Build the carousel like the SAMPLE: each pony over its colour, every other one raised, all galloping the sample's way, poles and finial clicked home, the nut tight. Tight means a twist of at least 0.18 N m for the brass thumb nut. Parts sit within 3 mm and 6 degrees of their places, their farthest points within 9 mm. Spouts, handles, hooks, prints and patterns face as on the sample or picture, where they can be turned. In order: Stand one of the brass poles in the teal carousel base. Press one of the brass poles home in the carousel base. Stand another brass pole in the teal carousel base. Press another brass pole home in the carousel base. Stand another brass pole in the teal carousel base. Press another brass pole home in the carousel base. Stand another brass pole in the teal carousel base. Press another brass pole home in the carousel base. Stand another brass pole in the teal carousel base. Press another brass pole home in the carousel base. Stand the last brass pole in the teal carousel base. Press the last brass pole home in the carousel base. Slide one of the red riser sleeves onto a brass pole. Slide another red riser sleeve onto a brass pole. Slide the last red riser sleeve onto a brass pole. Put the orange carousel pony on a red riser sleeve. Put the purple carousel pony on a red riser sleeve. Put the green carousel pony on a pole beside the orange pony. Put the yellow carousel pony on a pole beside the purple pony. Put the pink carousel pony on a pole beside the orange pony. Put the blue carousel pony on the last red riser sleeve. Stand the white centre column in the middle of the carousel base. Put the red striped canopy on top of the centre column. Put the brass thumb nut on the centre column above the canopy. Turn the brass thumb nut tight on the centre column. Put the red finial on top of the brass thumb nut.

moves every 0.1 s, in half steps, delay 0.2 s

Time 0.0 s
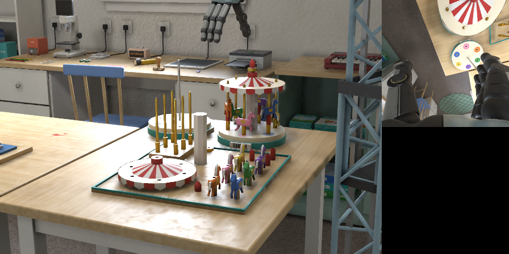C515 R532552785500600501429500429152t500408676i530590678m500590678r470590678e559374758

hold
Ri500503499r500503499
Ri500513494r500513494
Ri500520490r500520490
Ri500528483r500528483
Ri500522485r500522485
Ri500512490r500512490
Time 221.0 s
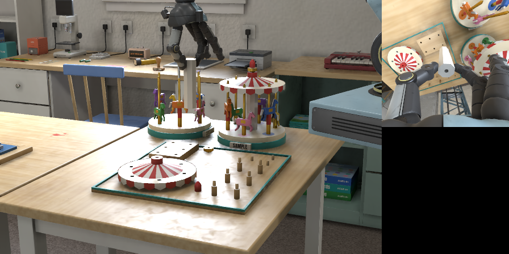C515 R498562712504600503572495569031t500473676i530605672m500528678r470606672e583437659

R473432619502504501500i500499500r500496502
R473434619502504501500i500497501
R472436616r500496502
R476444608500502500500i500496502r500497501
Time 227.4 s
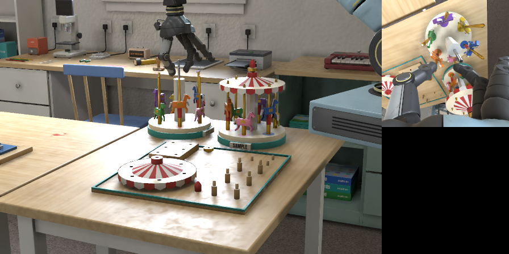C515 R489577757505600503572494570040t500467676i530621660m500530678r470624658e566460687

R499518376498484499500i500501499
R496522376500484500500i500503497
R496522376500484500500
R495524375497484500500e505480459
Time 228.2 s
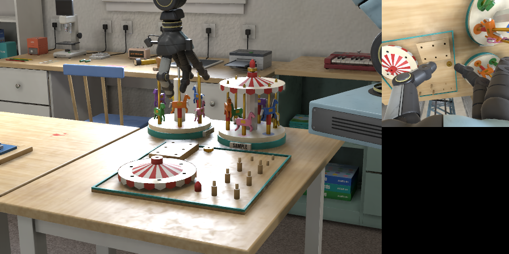C515 R488585706504600504554494584042t500467676i530623659m500532678r470624658e569446665

R487534379497486500500
R486536381498486499500
R481540380500488500500
R480544381500490500500
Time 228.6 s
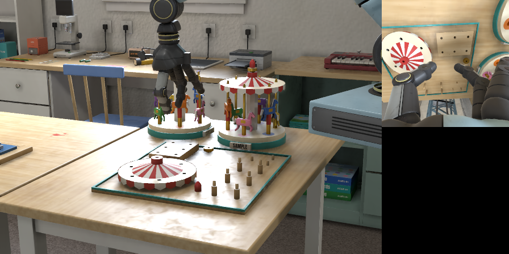C515 R486592681503600505545495589042t500467676i530623659m500532678r470624658e567445657

R476544386499490502500
R472544403
R472540423499496502500e460526476
R476532448
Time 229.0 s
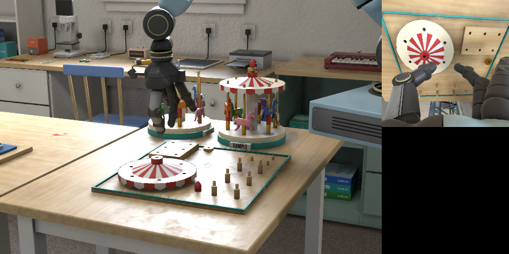C515 R482600657503600505537494593042t500467676i530622659m500532678r470624658e559447647

R481520471
R491510489
hold
hold
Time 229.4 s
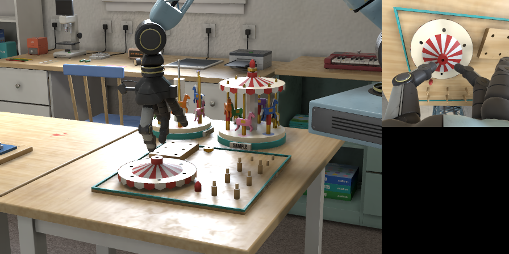C515 R477607645502600505536495593042t500467676i530622659m500532678r470624658e552452643

hold
hold
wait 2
R500512500
R501524498
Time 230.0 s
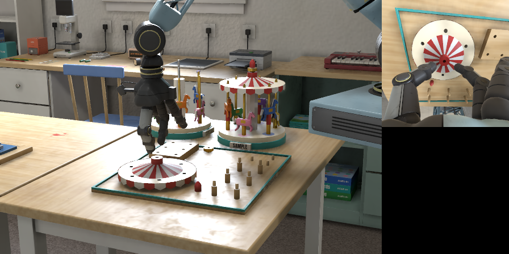C515 R477608645502600505536495593042t500467676i530622659m500532678r470624658e552452643

R501538498
R501540498t500502500i500502498m500498500
R500534500t500505500m500495500
R500524500m500495500
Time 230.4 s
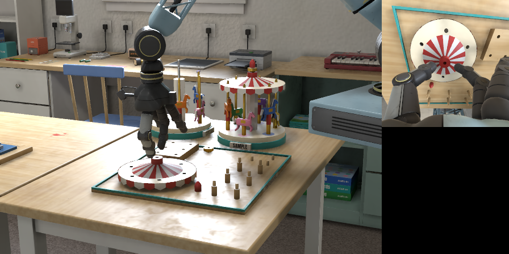C515 R477612644502600504536495593042t500467676i530622659m500532678r470624658e550454643

R500512500t500505500m500495500
Rt500505500m500495500
Rt500505500m500495500
Rt500501500m500499500
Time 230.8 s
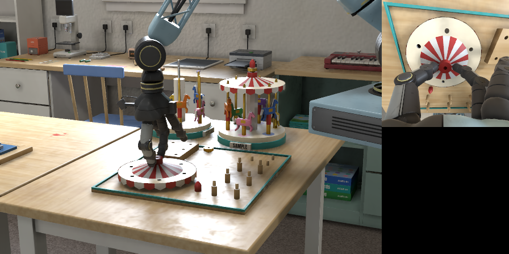C515 R477617644502600504536495593033t500471676i530621660m500527678r470624658e546457643

R502496501t500506498i500502498m500489496r500499500
R502484501t500513495i500498502m500478491r500496503
R500466500t500519492i500494505m500471487r500493506
R500448503t500515494i500492506m500479492r500493506
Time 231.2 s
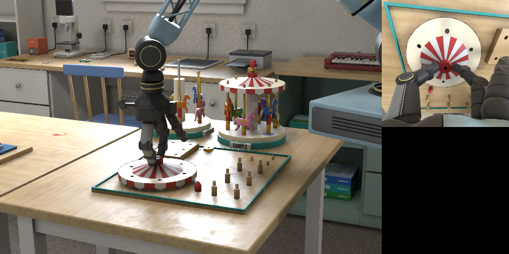C515 R477617644502600505536495593027t500473676i530621660m500524678r470621660e547457643

R502436514t500505499i500491507m500496500r500494505
R505426544501502498500t500504500i500493505m500499502r500494504
R508422570501504498500t500492504i500511490m500512507r500512490e550468534
R506448556t500496504m500508507e535480530
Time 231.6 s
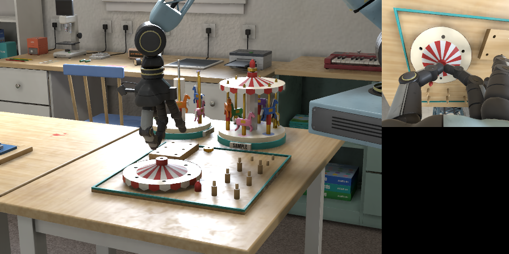C515 R477606646502600505536495593000t500485672i530612667m500505671r470612668e552452642

R503480527t500498503m500505505e514492515
Rt500502502m500498502
R498500499t500504500m500495500
Rt500505500m500494500
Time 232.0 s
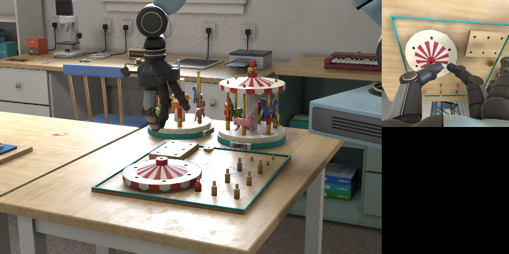C515 R478597655502600505537495593009t500481676i530623658m500513678r470624658e559448647

Rt500505500i500501500
R501500496t500498500m500507500
R503496492t500493500m500511500
R504506481t500489500m500514500
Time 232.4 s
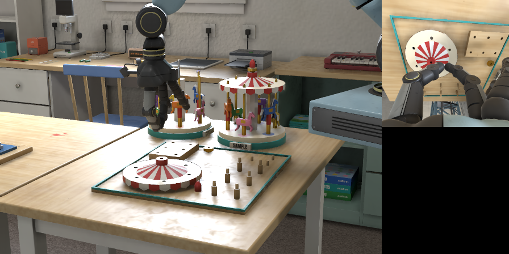C515 R478597655502600505537494593000t500486676i530626656m500508679r470625657e559448647

R505526466t500488500m500513500
R506546455t500488500m500513500
R509554450499502502500t500489500m500511500
R507544456499502502500
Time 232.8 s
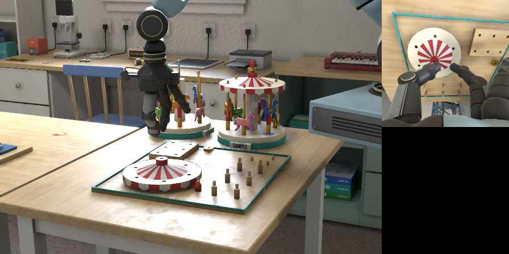C515 R479600650502600505537494593024t500475676i530625657m500523678r470625657e558448645

R506526468
R504512481
R501504491
hold
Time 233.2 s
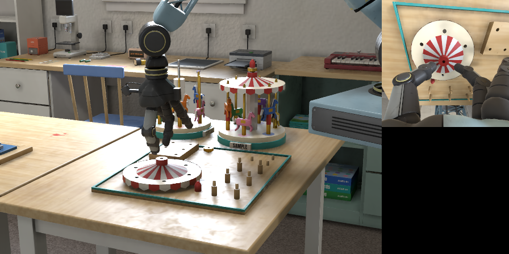C515 R480608642502600505538495592042t500467676i530625657m500532678r470625657e554451641

hold
hold
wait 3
R502512501
R500524503
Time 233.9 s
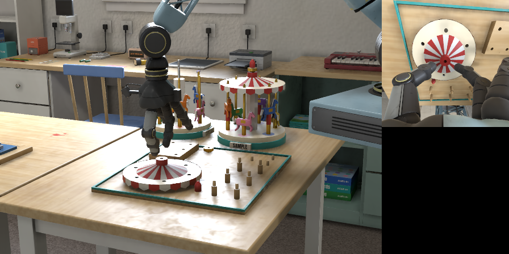C515 R480608642502600505538495592043t500466676i530625657m500532678r470625657e553451641

R500538503
R500540500t500502500m500497500
R501536498t500505500m500494500
R500524500
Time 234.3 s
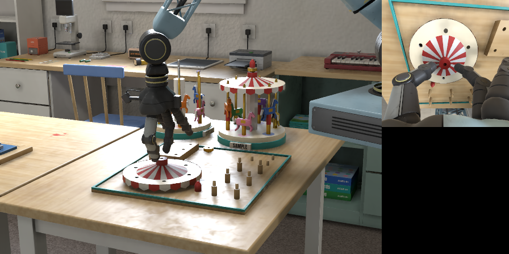C515 R480614642502600505538495592043t500466676i530625657m500532678r470625657e551453641

Rt500505500m500494500
Rt500505500m500494500
Rt500505500m500494500
Rt500501500m500498499
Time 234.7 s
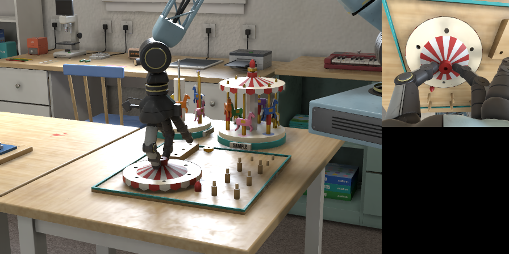C515 R480618642502600505538495592031t500471676i530625657m500526679r470625657e547456641

R502498501t500507498i500498502m500488496r500498501
R502484501t500514495i500494505m500477491r500495505
R502466501t500520492i500491508m500470487r500492506
R499446504i500492507r500492506e531474508
R501434516t500520492i500492506m500471487r500492506
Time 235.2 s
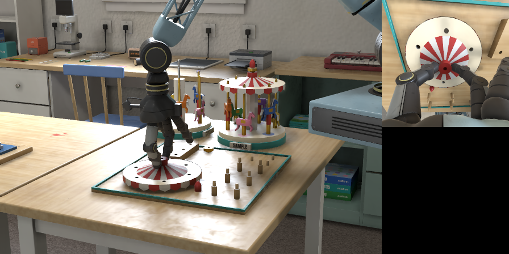C515 R480617642502600505538495592027t500473676i530623659m500523678r470622659e548456641

R501424546500502500500i500492506r500492505
R506416576500504500500t500519493i500494504r500492505
R508418597498504499500i500498501r500492505
R510422609498504499500r500492505
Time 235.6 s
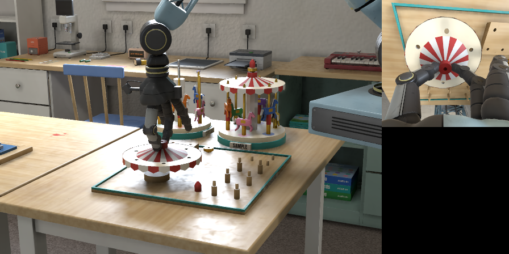C515 R480605646502600505538495592025t500474675i530610669m500522678r470613666e556449643

R506428614500504500500r500492505
R507430616500504500500r500492504
R510434616501504498500i500504497r500492504
R510436619501504498500
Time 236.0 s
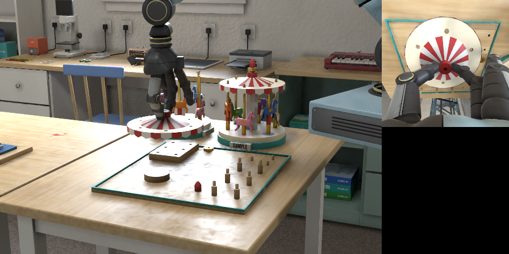C515 R482589667502600504541496591025t500474675i530603673m500522678r470603672e566443651

R508438617500504500500
R509440620500504500500e523500544
R509442620500504500500
R508444622
